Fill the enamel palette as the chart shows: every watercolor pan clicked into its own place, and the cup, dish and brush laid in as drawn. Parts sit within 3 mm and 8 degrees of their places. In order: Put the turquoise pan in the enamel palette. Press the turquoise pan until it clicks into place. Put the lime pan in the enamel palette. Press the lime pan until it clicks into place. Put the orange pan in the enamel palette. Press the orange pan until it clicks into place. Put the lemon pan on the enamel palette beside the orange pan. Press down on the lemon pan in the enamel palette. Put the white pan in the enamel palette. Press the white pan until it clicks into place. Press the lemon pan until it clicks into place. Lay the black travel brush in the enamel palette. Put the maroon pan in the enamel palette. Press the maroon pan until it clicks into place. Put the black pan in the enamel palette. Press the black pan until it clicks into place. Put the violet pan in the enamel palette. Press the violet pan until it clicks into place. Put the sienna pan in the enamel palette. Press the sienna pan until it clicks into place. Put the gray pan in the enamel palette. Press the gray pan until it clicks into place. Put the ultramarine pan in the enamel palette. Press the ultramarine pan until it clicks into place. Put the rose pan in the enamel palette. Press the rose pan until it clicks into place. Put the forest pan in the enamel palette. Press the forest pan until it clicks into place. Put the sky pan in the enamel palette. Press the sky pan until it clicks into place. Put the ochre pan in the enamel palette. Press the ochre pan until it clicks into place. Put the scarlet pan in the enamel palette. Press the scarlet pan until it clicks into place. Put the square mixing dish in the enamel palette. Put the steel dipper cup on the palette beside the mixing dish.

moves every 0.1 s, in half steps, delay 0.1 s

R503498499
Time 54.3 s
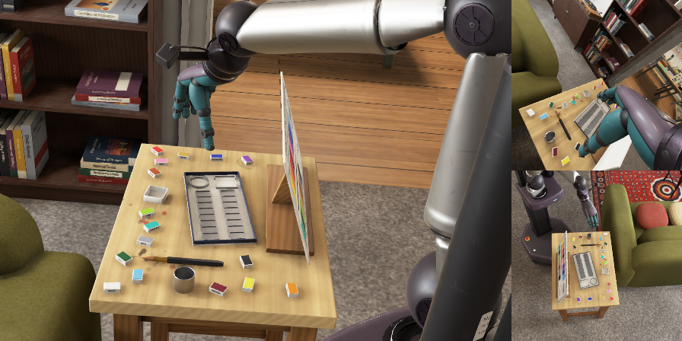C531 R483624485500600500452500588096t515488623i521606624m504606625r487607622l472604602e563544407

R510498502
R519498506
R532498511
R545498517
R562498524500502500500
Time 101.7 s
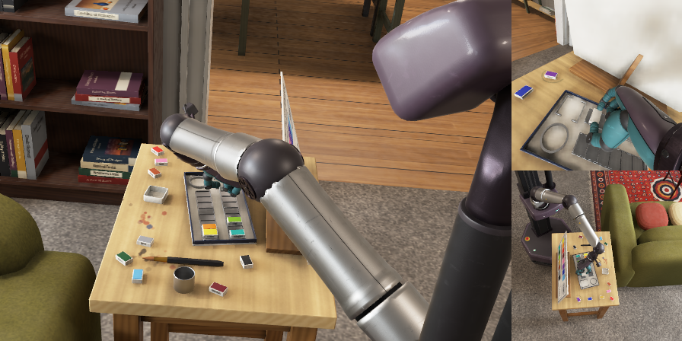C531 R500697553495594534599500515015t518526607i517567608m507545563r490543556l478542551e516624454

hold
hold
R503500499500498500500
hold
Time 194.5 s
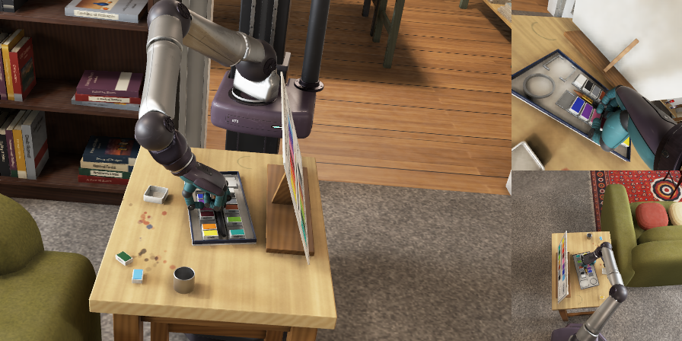C531 R490701534501600499598500518002t518534603i519558604m507544571r490540563l479539557e460622609

Ri500497501m500500497l500500498
Rt500501502m500500497r500500497l500500498
R492516503i500498502l500500498
R492498503t500498504i499500503m499500500r499500500l501500500
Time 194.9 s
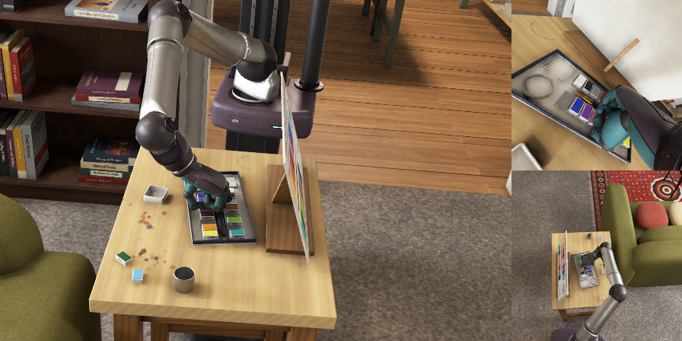C531 R490701534501600499598500518000t518537602i519557603m507544567r490540560l479539554e460622609

R491478501t500495505i499504504m500499503r500500502l500500502
R484470491497506501500t500492504i499507504m500498505r500500506l499501504
R474470478494514500500t500491502i499508502
R461476458489528500500t499489501i498512501m500501505l500500503
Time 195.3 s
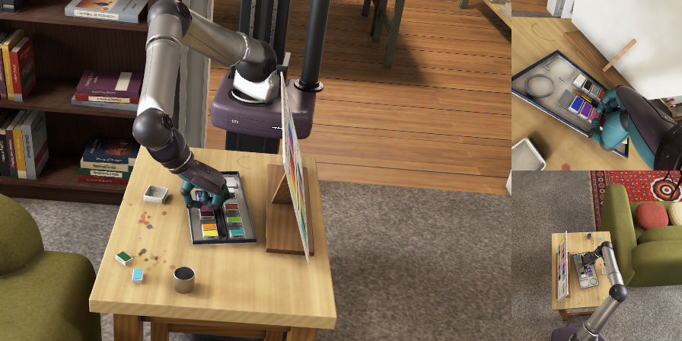C531 R488699533500600499599500516005t518532607i518562607m506542571r490540563l478540557e460621609

R442488437484540498500t499490501r500500502
R425494415478554500500
R413496401476562501500t500498499l501500501
R406498392474568504500
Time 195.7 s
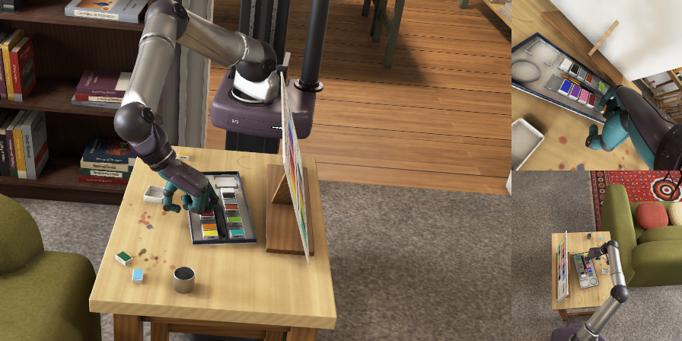C531 R479697522499600491600500494022t517521608i516572608m506544575r490540566l478539559e458622610

R403498390474570506500t500500499
R405498389472570510500
R410498393474566511500
R422498407478558512500
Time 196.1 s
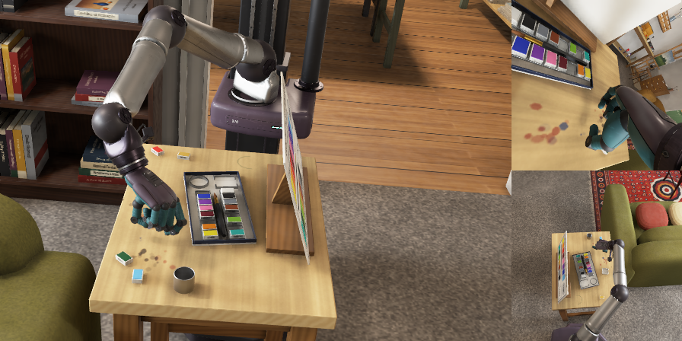C531 R463697504490597479590500457022t517521606i516573608m506544575r490540566l479539560e457625609

R436498426482548512500
R457500447488534508500
R473504467491522505500
R487506484
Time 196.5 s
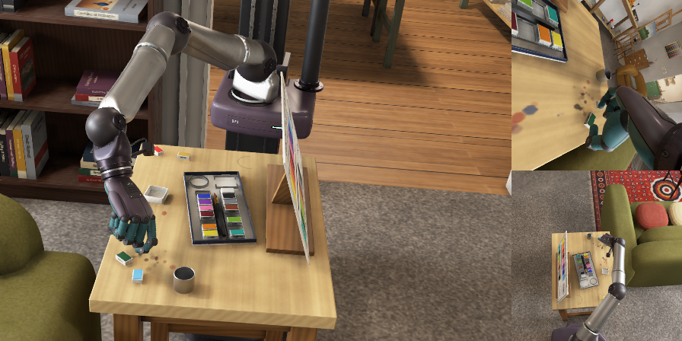C531 R453697492479595475577500436022t517521606i516573608m506544575r490540566l479539560e460627605

R494506493
R498504499499502502500
hold
R502500501
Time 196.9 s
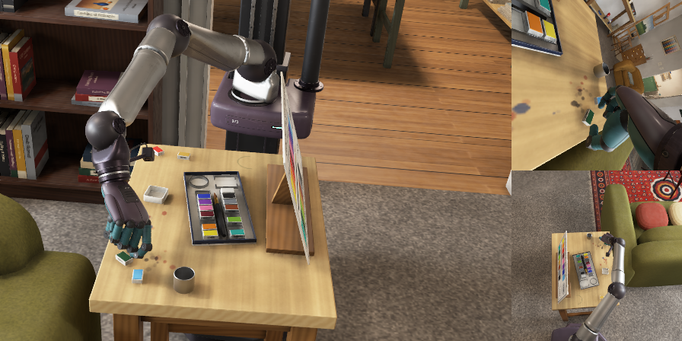C531 R451698491477594474574500433022t517521606i516573608m506544575r490540566l479539560e460628604

hold
hold
R501510503
R501520503
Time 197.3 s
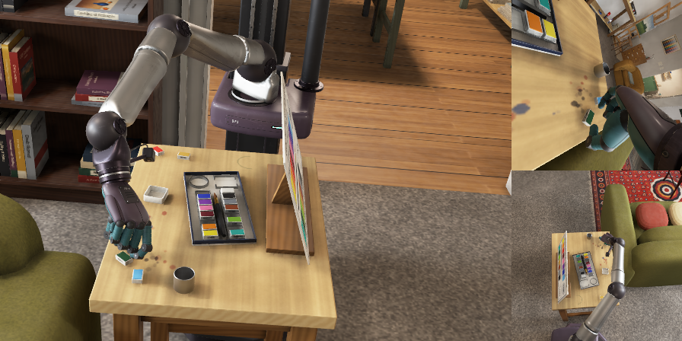C531 R451698491477594474574500433022t517521606i516573608m506544575r490540566l479539560e460628604

R501528503
R501526503t501505500i501495500
R501518503
R499510502t500504500i501495500
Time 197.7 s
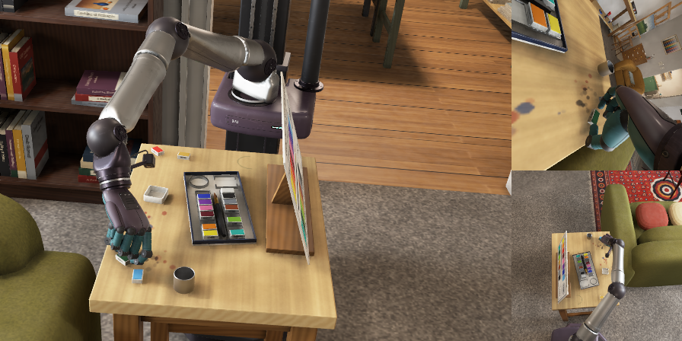C531 R452702491477594475574500433018t517524606i517570608m506544575r490540566l479539560e460630603

Rt500502500i501495500
R499498502t499498500i500498499
R501500503t500501499i500496498m500500498r500500498l500500499
Rt500505498i500494497m500500497r500500497l500500497
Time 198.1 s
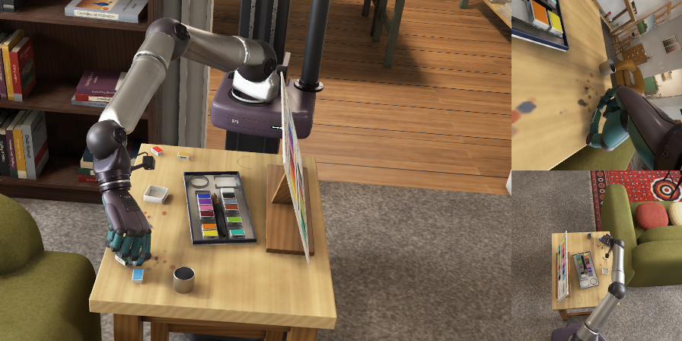C531 R451703491477594474574500433016t517524606i518567608m506544575r490540566l479539560e459630603

R502492501t501507498i501494498m500500497
R504480502t501508498i501492498m500500497r500500497l501500497
R514470508500494500500i501491497m500500497r500500497l501500498
R529462519500486500500m500500497l500500498
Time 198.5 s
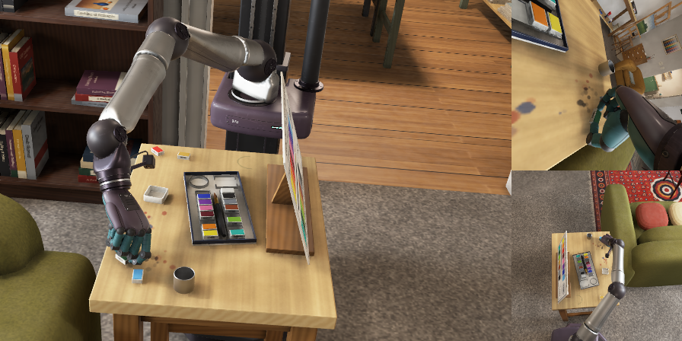C531 R452702491477594474574500433014t517526607i517566608m506544571r490540563l479540556e459630603

R557462535500472500500m500500497r500500497l500500498
R584466548500460500500
R611476561500448500500t500508496m500500497r500500497l500501498
R626486572500438500500
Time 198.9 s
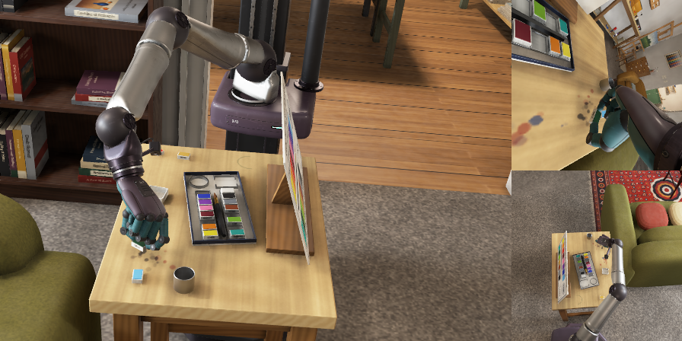C531 R463696497482594470586500449014t518526607i517566608m507544567r491540559l479540553e459623608

R639494577500434500500m500500497r499501498l500501498
R642498581500432500500
R643498579500432500500
R635498576501434498500m500501498r500501499l500501499e498496504
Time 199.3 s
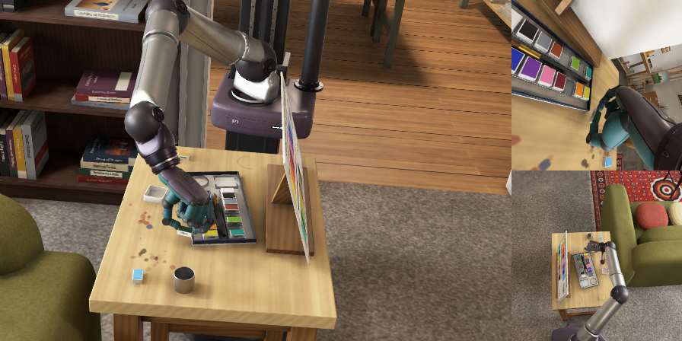C531 R483695507492594466598501478014t518526607i517566608m507544564r490540557l479541552e458620611

R618498566501442498500
R594500554501452498500
R566504538501466498500r500502499
R542506524500480500500
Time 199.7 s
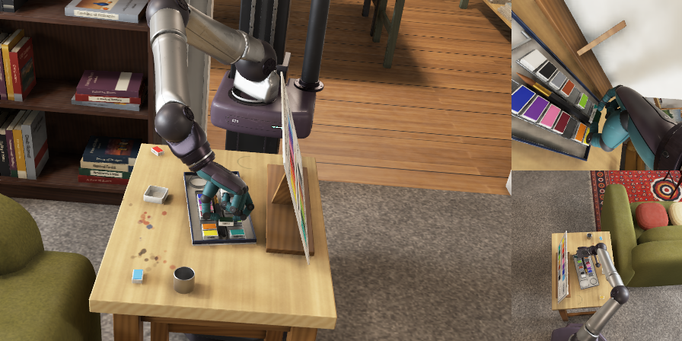C531 R502695517503594465600500509015t518526607i517566608m507545562r490541556l478542551e458619612

R522508514500490500500
hold
R503504503
hold
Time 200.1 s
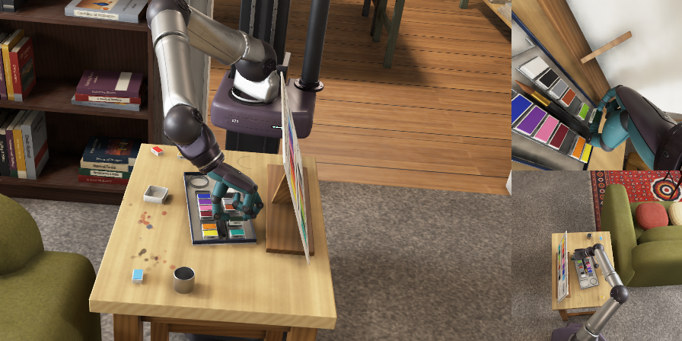C531 R506696519505594465599500516015t518526607i517566608m507545562r490543556l478542551e459619611

hold
hold
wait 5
R501508503500498500500
R500516504500494500500t500506497i501493497
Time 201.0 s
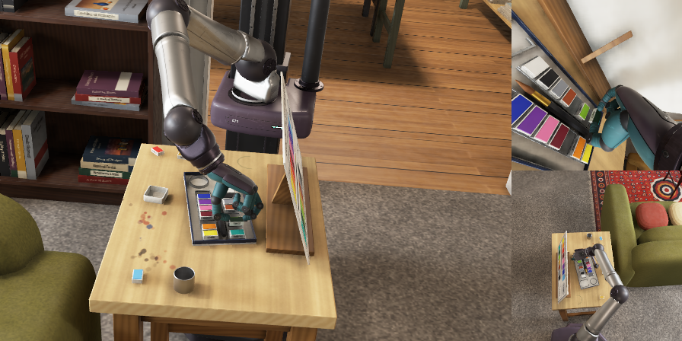C531 R506697519505594466599500516015t518526607i517566608m507545562r490543556l478542551e459619611

R500520504t500502499i500498499
R501516503t500499500i500501500
Rt500496501i500503500
Rt500495501i500504500
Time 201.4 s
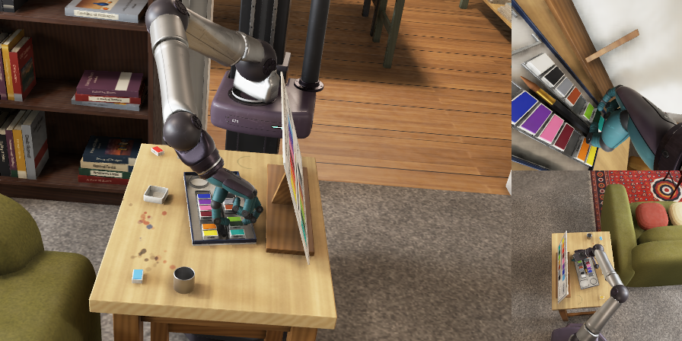C531 R506700520506594466598500518016t518525607i517567608m507545562r490543556l478542551e458621610

R499492502t499497500i499504500m500500501r500500501l500500501
R499486502t500506499i501494499m500499512r500497510l501497509
R497486501t500506499i501494499
R496492500t500506499
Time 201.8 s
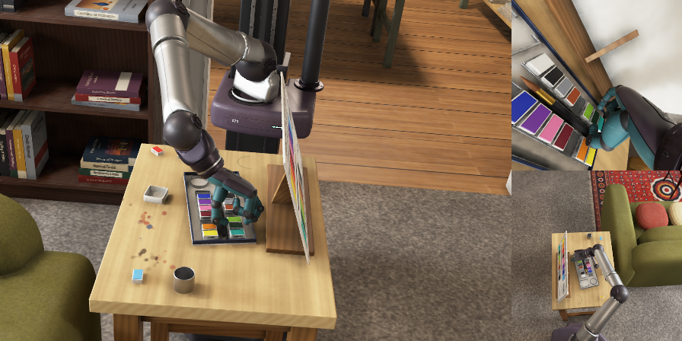C531 R506699520506594466598500518015t517525607i517567608m507543569r490540561l479540556e458621610

R496500500i500496500
R497506501t500501500
R500512500t500501500
R502518501t500503500
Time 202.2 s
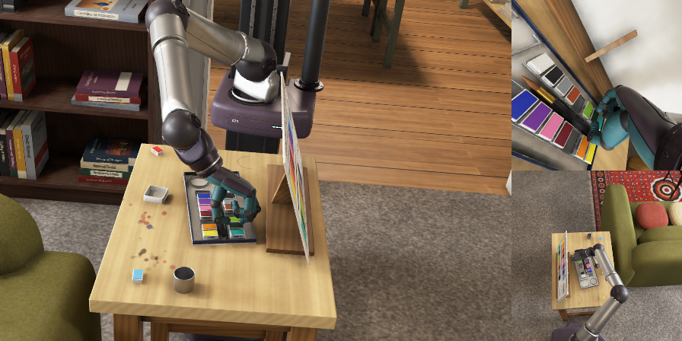C531 R505699519506594466598500518009t517529606i518562608m507544574r490540566l479539560e458621610

R502524501t500500499i500499500
R499530502t501503499i501497499m500500499r500501499l500500499
R499530502t501505499i501494499m500500497r500500497l500500497
Rt501506499i501494499l501500497
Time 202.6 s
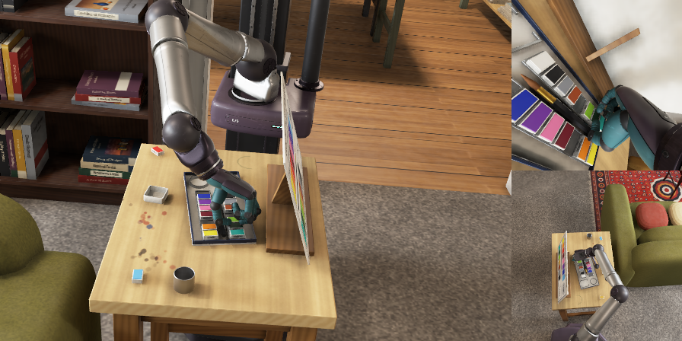C531 R506700519507594465598500518006t517531604i518560605m507544574r490540565l479539559e458622610

Rm500500497r500500497
Rt501504500m500500497r500500497l501501497
Rm500500497
Rm500500497r500500497l500500498
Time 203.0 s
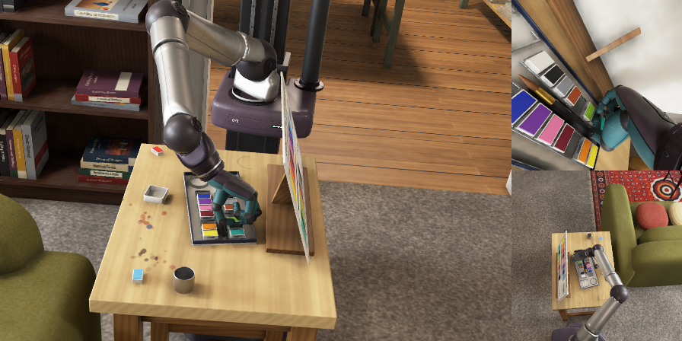C531 R506700519507594466598500518000t517536603i519558603m507544570r490540561l479539555e458622609

R492520503l500500498
R492502503t501499502i500499502m499500500r499500500l501500500
R492482503t501496504i499503504m500500502r500501504l500500502
R492470503t501493504i499506504m500501504r500500504l500500505
R495464502t500491502i499509503m500501504r500499503
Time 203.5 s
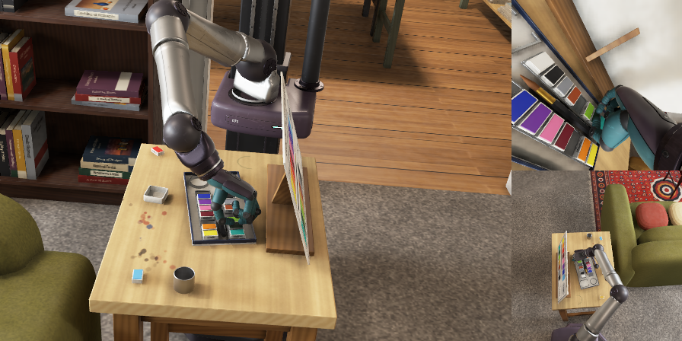C531 R505700519506594466598500518002t518535605i518559606m506544569r490540562l479539555e458622609

R496466498500506500500t499488501i498512501r500500502l500500503
R489476489502516501500m500499503r500500502
R475486477506528500500
R464494466508540501500t500498499m500499502r500500502
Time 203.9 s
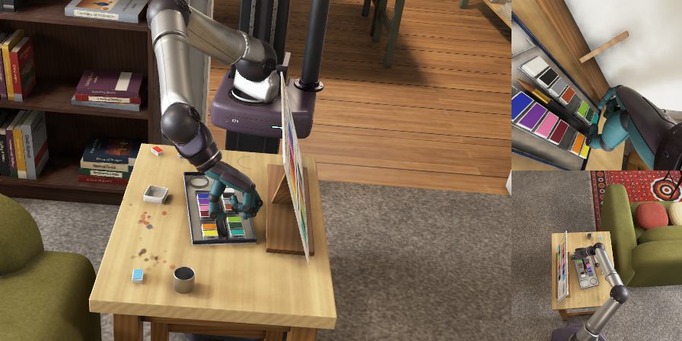C531 R504695518504594466599500513021t517522607i517572608m506544573r490540565l479539559e459619611

R452496454511552500500
R444496448512562498500
R439496444512568496500
R438498442512570496500
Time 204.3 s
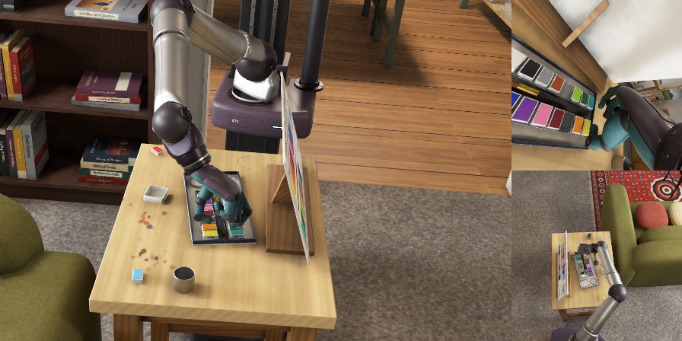C531 R496695511496596473599500485022t517521606i516573608m506543574r490540566l479539559e461618610

R436498441513572495500
R436498441513572495500
R436498441511570494500
R434498440509570493500
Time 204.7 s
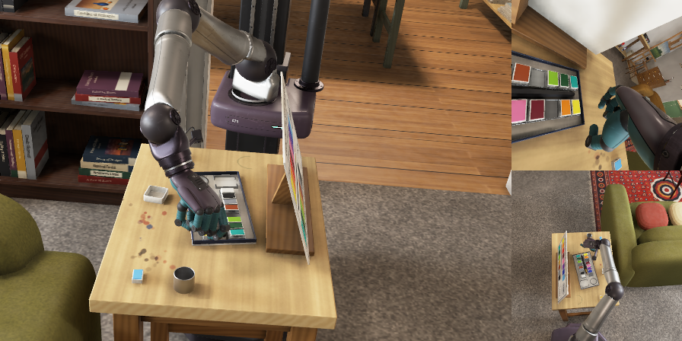C531 R484695501490598485583500444022t517521606i516573608m506543574r490540566l479539559e466617606

R434498440508570490500
R434498440508570490500
R436496441507570488500
R435496443507570488500
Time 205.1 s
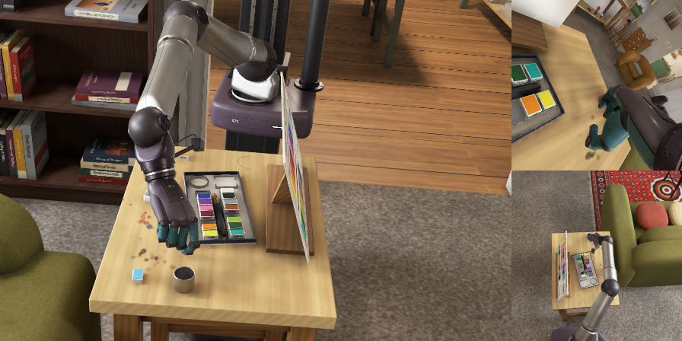C531 R475695493491599493559500419022t517521606i516573608m506543574r490540566l479539559e470619602

R437498443505570487500
R440498447503566488500
R448502454502558490500
R457506463501548492500
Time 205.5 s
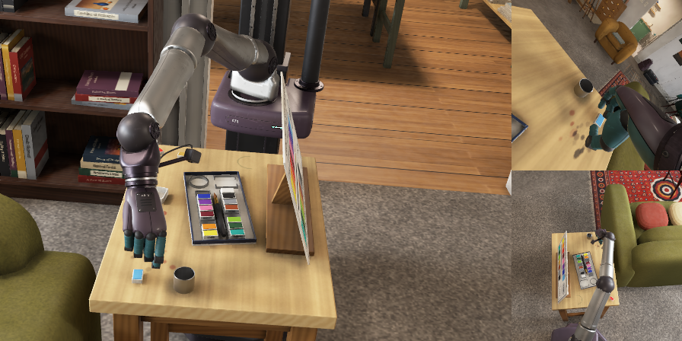C531 R465695484497600499525500403022t517521606i516573608m506543574r490540566l479539559e475624595

R470512474500532496500
R483518484499520497500
R490516494
R496512498500506500500
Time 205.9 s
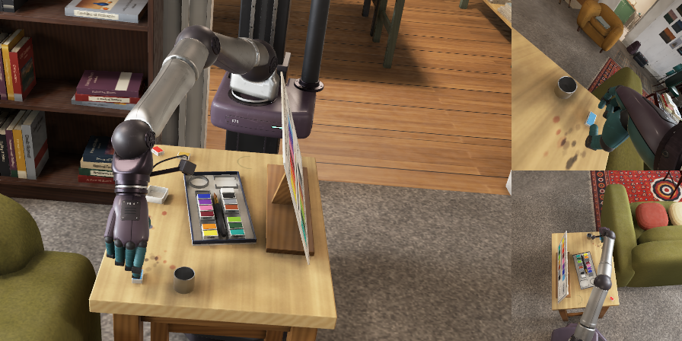C531 R460697479500600500507500400022t517521606i516573608m506543574r490540566l479539559e478629591

hold
hold
hold
hold
R501510503
